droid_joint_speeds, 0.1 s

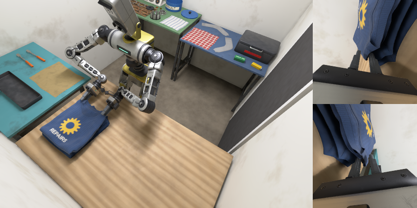R joints 55 40 -112 121 -33 -89 20, 432 -128 856, 97 1 -26, 26 0 97, 26. L joints 62 24 -119 116 -22 -101 25, 430 75 856, 96 2 -26, -26 0 -96, 26. Torso joints 409. Base. Camera 782 662 1841, -53 -29 -80, -57 82 8

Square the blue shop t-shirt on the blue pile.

[-0.02, 0.02, -0.04, 0.12, 0.00, -0.10, -0.05, 0.74, -0.04, 0.00, -0.03, 0.07, -0.05, -0.09, -0.01, 0.74, -0.001, 0.000, 0.000, 0.00]
